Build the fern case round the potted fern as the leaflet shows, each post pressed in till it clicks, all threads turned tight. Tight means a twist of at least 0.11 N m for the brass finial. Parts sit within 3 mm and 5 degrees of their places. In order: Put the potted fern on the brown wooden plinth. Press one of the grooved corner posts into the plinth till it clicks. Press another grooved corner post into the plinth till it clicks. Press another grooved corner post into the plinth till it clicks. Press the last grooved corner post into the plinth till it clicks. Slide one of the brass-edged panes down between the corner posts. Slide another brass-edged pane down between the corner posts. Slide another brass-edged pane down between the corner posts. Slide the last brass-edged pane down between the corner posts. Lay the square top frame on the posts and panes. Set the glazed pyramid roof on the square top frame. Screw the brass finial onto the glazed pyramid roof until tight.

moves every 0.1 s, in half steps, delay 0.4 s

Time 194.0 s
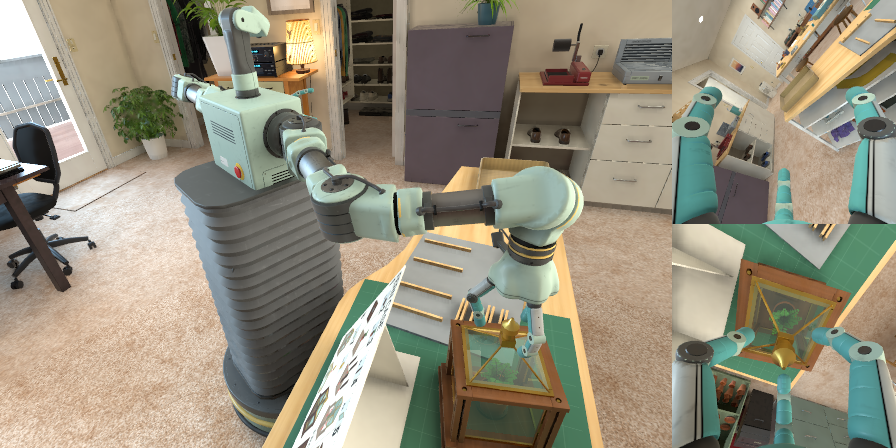C532 R566627356499600500590500456076t500453647i540523647m461523647e500579379 L469607632595513471468536412142t500582647i571459647m429459647e353573624

R498472499
R498444499499500497500
R497416501489500489500e482474497
R495402502479500481500e464476493
R492404503477502481500
R493418502480500484500
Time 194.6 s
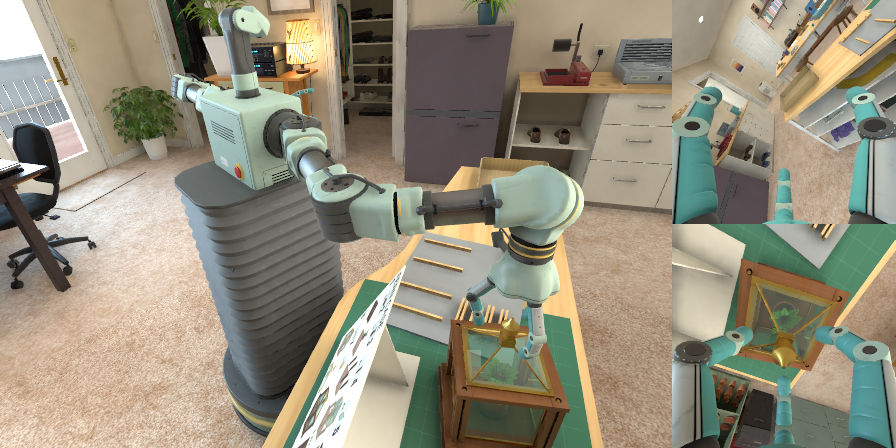C532 R566626356499600500590500456079t500452647i542524646m459524647e501578379 L469607632595513471468536412142t500582647i571459647m429459647e353573624

R496448500
R498474499494500493500
hold
hold
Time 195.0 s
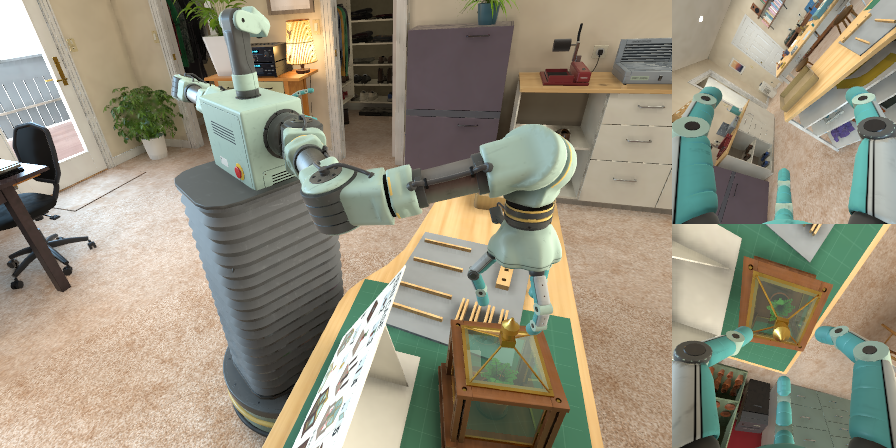C532 R566612356507599492590490457079t500452647i542524646m459524647e497574378 L469607632595513471468536412142t500582647i571459647m429459647e353574624

R498496499500500500500
hold
hold
hold
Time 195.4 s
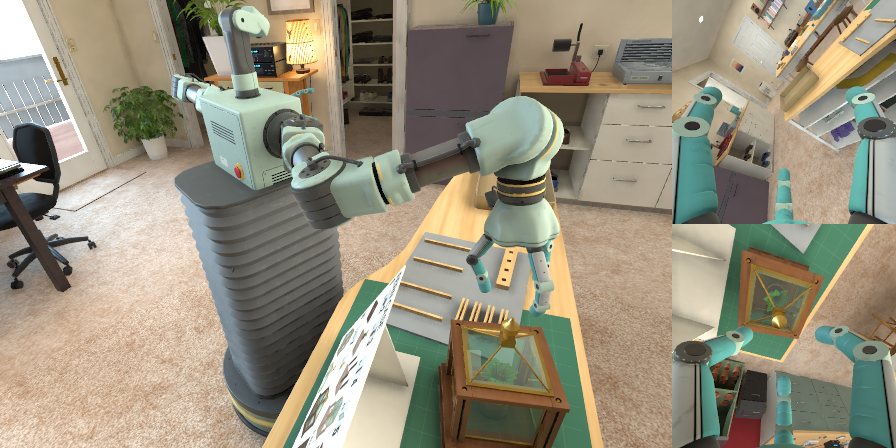C532 R566606356511598486589484457079t500452647i542524646m459524647e494571378 L469607633595513471468536412142t500582647i571459647m429459647e353573623

hold
hold
hold
hold
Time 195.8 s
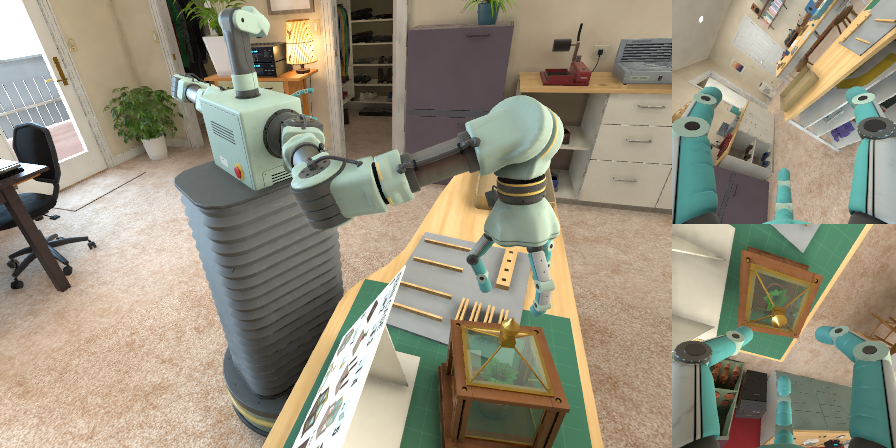C532 R566606356511598486589484457079t500452647i542524646m459524647e494571378 L469607632595513471468536412142t500582647i571459647m429459647e353573623

hold
hold
hold
hold
